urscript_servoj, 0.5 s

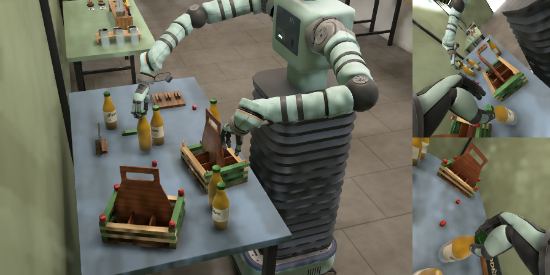R joints 75 31 -86 57 102 -38 5, 611 -66 171, 1 -1 -100, 72 70 0, 17, tips 14 24 104, 18 54 105, 4 53 105. L joints 31 84 -39 100 137 -69 -45, 402 349 243, 0 0 -100, -27 96 0, 34, tips 13 -16 105, 18 -62 106, 4 -63 106. Torso joints 377. Base. Camera 802 1418 1019, -24 -81 -54, -96 29 -1
servoj([1.3120, 0.5348, -1.5037, 0.9986, 1.7741, -0.6624, 0.0919]) # right
rq_move(201) # right
set_thumb([0.014, 0.024, 0.104]) # right
set_index([0.018, 0.054, 0.105]) # right
set_middle([0.004, 0.053, 0.105]) # right
servoj([0.5353, 1.4595, -0.6894, 1.7511, 2.3888, -1.2068, -0.7852]) # left
rq_move(147) # left
set_thumb([0.013, -0.016, 0.105]) # left
set_index([0.018, -0.062, 0.106]) # left
set_middle([0.004, -0.063, 0.106]) # left
set_torso([0.377])
set_base([0.000, 0.000, 0.0000])

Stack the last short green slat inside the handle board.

servoj([1.2866, 0.5105, -1.5029, 0.9667, 1.7526, -0.6369, 0.0715]) # right
rq_move(248) # right
set_thumb([0.015, 0.038, 0.100]) # right
set_index([0.017, 0.043, 0.102]) # right
set_middle([0.004, 0.049, 0.103]) # right
servoj([0.5344, 1.4603, -0.6890, 1.7519, 2.3888, -1.2061, -0.7857]) # left
rq_move(146) # left
set_thumb([0.012, -0.016, 0.105]) # left
